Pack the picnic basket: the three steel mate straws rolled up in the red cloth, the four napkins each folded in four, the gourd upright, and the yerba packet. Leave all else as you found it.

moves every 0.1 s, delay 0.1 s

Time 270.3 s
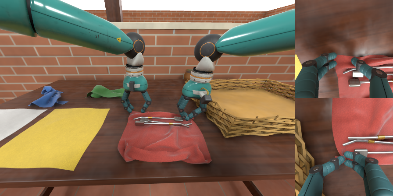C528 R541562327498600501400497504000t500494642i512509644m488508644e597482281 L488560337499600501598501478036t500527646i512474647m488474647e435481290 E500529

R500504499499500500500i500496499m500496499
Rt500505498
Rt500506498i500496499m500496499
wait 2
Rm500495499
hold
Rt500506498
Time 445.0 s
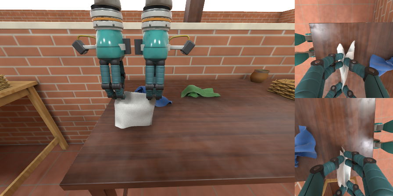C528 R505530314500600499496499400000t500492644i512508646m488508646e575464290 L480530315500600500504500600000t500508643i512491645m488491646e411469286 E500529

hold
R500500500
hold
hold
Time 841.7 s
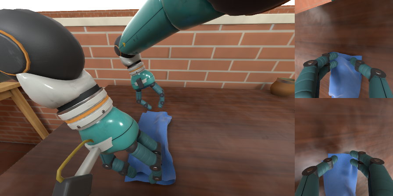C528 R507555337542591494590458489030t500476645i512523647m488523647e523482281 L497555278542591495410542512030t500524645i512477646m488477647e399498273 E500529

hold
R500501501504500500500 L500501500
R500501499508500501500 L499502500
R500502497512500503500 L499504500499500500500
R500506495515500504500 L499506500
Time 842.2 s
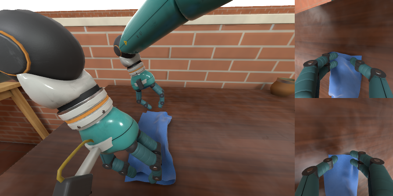C528 R508556338542591500590459486030t500476645i512523647m488523647e528475285 L497556278542591495410542512030t500524645i512477646m488477647e399498273 E500529

R499508495513500503500 L500506500
R500508496509500502500 L500506500
R500505498
R500502500501500500500
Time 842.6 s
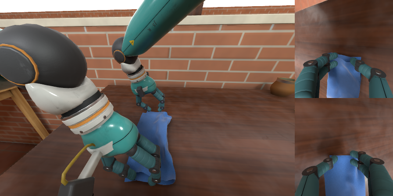C528 R507559337538591517592466479030t500476645i512523647m488523647e536465288 L497558278542591494410542512030t500524645i512477646m488477647e399499272 E500529

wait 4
R500501499t500499500 L500501500
R500502499 L500502500
R500502500t500498501 L500502500
L500502500t500501501
hold
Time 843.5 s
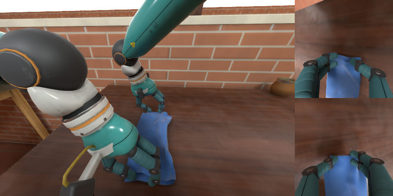C528 R507559337537591518592467479029t500477645i512523647m488523647e536465288 L497559278542591494410542512029t500523645i512477646m488477647e399499272 E500529

Rt500497501
R501502500t500496501 Lt500502501
Lt500503501
hold
Rt500496502
R500502500t500495502
R499502500 L500501501t500504502
R498502500
R496501499t500494501
R494501499 L499502502t500504501
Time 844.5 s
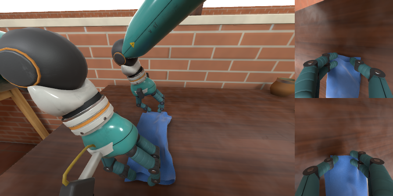C528 R507559337537591518592466479028t500478645i512523647m488523647e535465288 L497558278542591494410542512029t500523646i512477646m488477647e399499272 E500529

R494502500t500493501 L498501503
R495502500 Lt500505501
R494502499 L499501502
R495502499 L499502502
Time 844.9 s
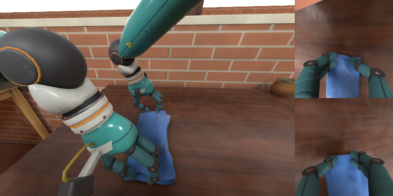C528 R505559336537591518592466479030t500476645i512523647m488523647e533466287 L496558279542591494410542512030t500523646i512477646m488477647e398499272 E500529

R496502499t500494502 L498502502
R497502499
Lt500505501
hold
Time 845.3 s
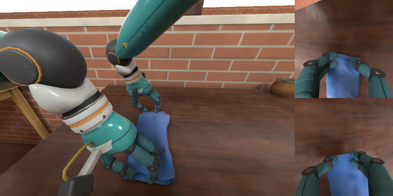C528 R503559336538591518592466479030t500476645i512523647m488523647e532466287 L496558279542591494410542512030t500524646i512477646m488477647e398499272 E500529

hold
hold
R499494499 L499493501
R499486499500501501500m500501500 L499485501500501500500t500506501
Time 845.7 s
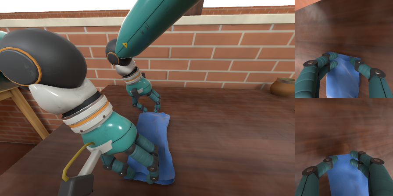C528 R503559336538591518592466479030t500476646i512523647m488523647e532466287 L496558279542591494410542512030t500524645i512477646m488477647e398499272 E500529

R501479500500504502500t500499500 L499479501501504501500t500501500
R502478499498507503500t500503499i500501500m500501500 L499479501502508503500t500498499i500499500m500499500
R505482498498511504500 L498482503502512504500t500497499
R508487496498514506500t500502499i500502500m500501500 L496487505502514504500t500499499i500498500m500498500
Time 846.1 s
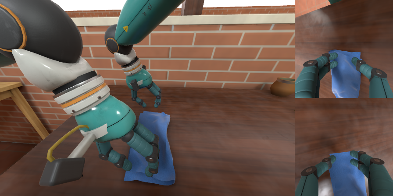C528 R503551336536592516591469474035t500472647i512523647m488524647e535460288 L495550280539592493410540518034t500528646i512477646m488477647e399494274 E500529

R511490494497514506500 L493490507503515505500
R513491492498514506500m500502500 L491491509503515505500i500498500m500498500
R514492490498515506500t500499500i500501500 L491493510503515505500i500499500
R516493489497515506500i500501500 L490493512503515505500t500501500i500499500
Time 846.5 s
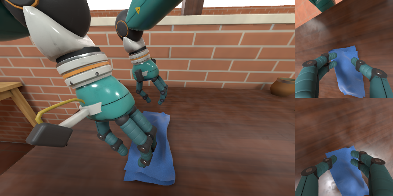C528 R508546333530595506586476456034t500474646i512525647m488525647e543455289 L492545282531594489414533539035t500526645i512475647m488475647e401487278 E500529

R516494489497514506500i500501500m500501500 L490494512503515505500i500499500m500499500
R516495488498514506500t500498500i500502500m500501500 L490495513503515505500t500502500i500498500m500499500
R515496488498514506500m500501500 L492496513503515505500i500499500m500499500
R513497488497514507500i500502500m500502500 L493497513503515506500i500498500m500498500
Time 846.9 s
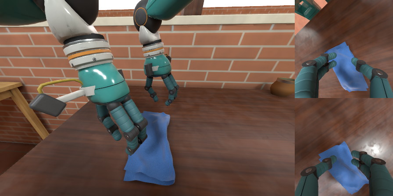C528 R514543328521598497576482438037t500473646i512526647m488526647e555450290 L488542288521597487424525560037t500527645i512474647m488474647e402482280 E500529

R511498488497515506500 L495499512503515506500i500499500
R509499489498515506500t500499500m500502500 L497499512503515505500t500501500i500499500
R506500490499515505500i500501500 L499499511503515503500i500499500m500499500
R503500490501515503500t500498500i500501500e510492497 L501500510503515502500t500502500m500499500
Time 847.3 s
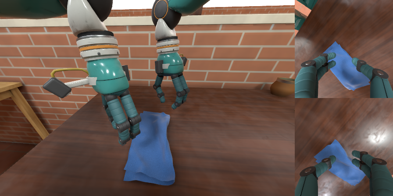C528 R519542322510599490562486423040t500471646i512528647m488528647e566447289 L485542293510599488438516577040t500529645i512472647m488472647e407479283 E500529

R501501490502515501500t500499500e505489496 L502501510503515502500t500501500i500499500
R501500490502515501500t500499500i500501500m500501500 L502500510503515501500t500501500i500498500m500499500
R502501490502516501500t500499500i500501500 L502500511503516501500m500499500
R502501489503516501500i500502500m500502500 L503501511503516501500t500501500m500498500
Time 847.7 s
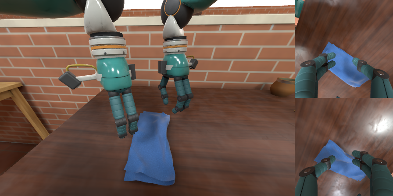C528 R520542318505599491543490410042t500470646i512529647m488529647e570443288 L486542298505599490457511590042t500530645i512471647m488471647e411478285 E500529

R501501489503516501500t500499500 L504501512503516501500t500501500
R500501489503516500500t500498500 L503501512503516500500t500502500i500499500
R500502488503516500500 L504502512503516500500
R500502488502515501500i500501500m500501500 L504503512503515501500i500498500m500499500
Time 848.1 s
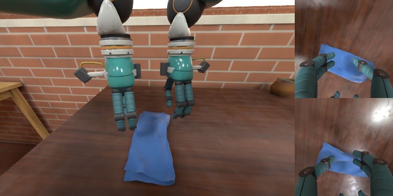C528 R520543313502600495519495402045t500469646i512530647m488530647e571439286 L487542303503600494481506598045t500531645i512470647m488470647e414477286 E500529

R500504488502515501500 L505503512503515501500
R499504489503515501500t500499500i500501500m500501500 L506503512503515501500t500501500m500499500
R499503491502513501500i500501500m500501500 L505503510503512500500m500499500e508496503
R500502493501509500500 L503503507502509500500
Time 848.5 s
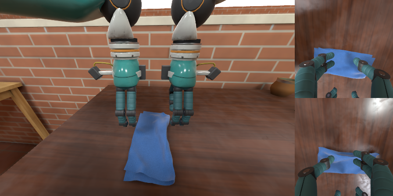C528 R520544308500600499496499400047t500468646i512531647m488531647e571435285 L489543309500600498505502600047t500532645i512468647m488469647e418477287 E500529

R500502496501505500500 L502502503501505500500
hold
L500500500
hold
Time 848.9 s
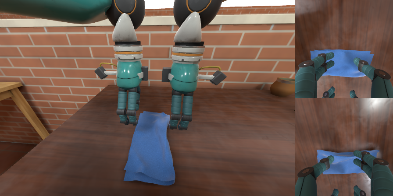C528 R520544306500600501487501401048t500467646i512532647m488532647e570433284 L490544311500600500513500599048t500533645i512468647m488468647e420476288 E500529

R499500500
R497502500 L500502500
R495504500 L500505499
R494507501499500500500 L501508499
R493509501 L501509499
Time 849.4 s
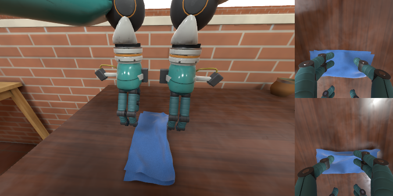C528 R518546306500600500487500401048t500467646i512532647m488532647e569434285 L490546310500600500513500599048t500533645i512468647m488468647e420476288 E500529

R493511500 L501511499
R493512500 L501512499
R495512500499500500500 L502513499
R496512500 L502513499499500500500
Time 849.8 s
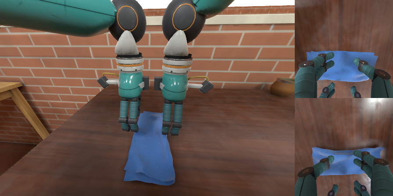C528 R516551306500600499487499401048t500467646i512532647m488532647e565438286 L491551310500600500513500599048t500533645i512468647m488468647e420479288 E500529

R498512500 L503512499
R500513499 L504512499
R503513499 L505512499
R506511500 L506511499
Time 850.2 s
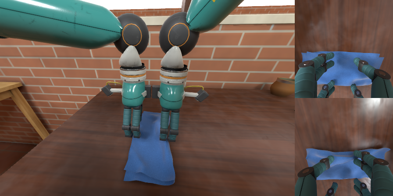C528 R515556306500600499487499401048t500467646i512532647m488532647e563442288 L492556309500600499513501599048t500533645i512468647m488468647e422482288 E500529

R506508500 L506509500
R504506500 L504506500
R502503499
hold
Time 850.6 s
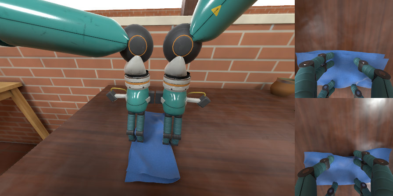C528 R517560306500600499487499401048t500467646i512532647m488532647e564445288 L494559309500600499513501599048t500533645i512468647m488468647e425485288 E500529

L500500500
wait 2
R500502501 L500502500
R500503500 L500503500
R500504500 L500504500
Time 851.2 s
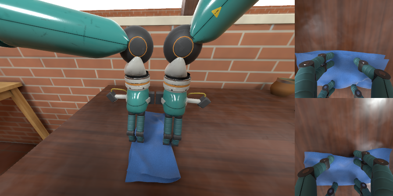C528 R517560306500600499487499401048t500467646i512532647m488532647e564445289 L494560309500600499513501599048t500533645i512468647m488468647e425485288 E500529

R500504500 L501504500
R501505500 L500505499
R501505499 L500505499
L500505500m500499500
